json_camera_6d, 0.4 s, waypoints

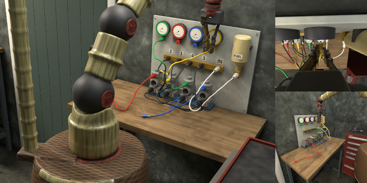R 321 -193 1598, 0 89 46, 85 24 -47, 13. Base. Camera 746, 3 -92 -39
{"arm": {"position": [0.321, -0.193, 1.598], "rotation": [0.522, -0.394, 0.757, 0.853, 0.236, -0.465], "gripper": 0.013}, "base": [0.000, 0.000, 0.000]}

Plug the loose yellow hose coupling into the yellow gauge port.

{"arm": {"position": [0.322, -0.193, 1.600], "rotation": [0.522, -0.393, 0.757, 0.853, 0.237, -0.465], "gripper": 0.000}, "base": [0.000, 0.000, 0.000]}
